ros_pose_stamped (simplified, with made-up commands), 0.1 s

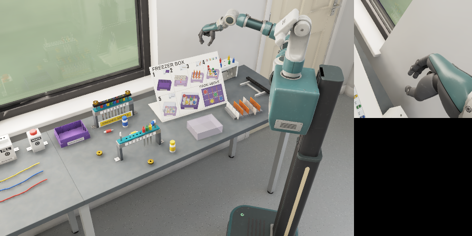R 476 -602 288, 15 -10 -98, 96 -22 17, 25, tips 15 27 124, 24 67 126, 7 67 125, -10 40 66, -21 39 60. Base. Camera 221 1261 1163, 18 -78 -61, -97 -23 1
pose: {position: {x: 0.4758, y: -0.6022, z: 0.2878}, orientation: {x: 0.780, y: 0.618, z: 0.029, w: 0.088}}
gripper: {position: 0.0253}
thumb: {thumb_x: 0.0148, thumb_y: 0.0266, thumb_z: 0.1243}
index: {index_x: 0.0239, index_y: 0.0666, index_z: 0.1256}
middle: {middle_x: 0.0065, middle_y: 0.0671, middle_z: 0.1251}
ring: {ring_x: -0.0102, ring_y: 0.0402, ring_z: 0.0659}
little: {little_x: -0.0211, little_y: 0.0388, little_z: 0.0596}
base: {forward: 0.0000, left: 0.0000, turn_left: 0.000}

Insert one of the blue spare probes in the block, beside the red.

pose: {position: {x: 0.4346, y: -0.6344, z: 0.2596}, orientation: {x: 0.780, y: 0.623, z: 0.026, w: 0.046}}
gripper: {position: 0.0255}
thumb: {thumb_x: 0.0146, thumb_y: 0.0267, thumb_z: 0.1243}
index: {index_x: 0.0240, index_y: 0.0673, index_z: 0.1257}
middle: {middle_x: 0.0066, middle_y: 0.0670, middle_z: 0.1251}
ring: {ring_x: -0.0103, ring_y: 0.0401, ring_z: 0.0658}
little: {little_x: -0.0214, little_y: 0.0389, little_z: 0.0590}
